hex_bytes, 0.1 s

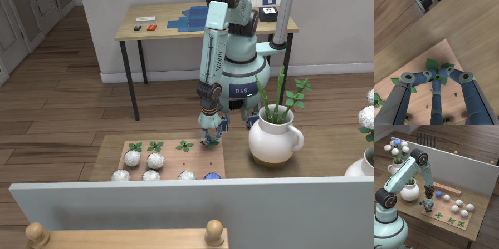R 44 893 1001, 0 100 0, 44 0 -90, 9, tips 0 -10 145, 12 6 145, -12 7 145. Base. Camera 930, -4 63 78, 100 6 0

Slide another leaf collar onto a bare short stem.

8058057B3800800800FFF800800800800800800800800800800800800
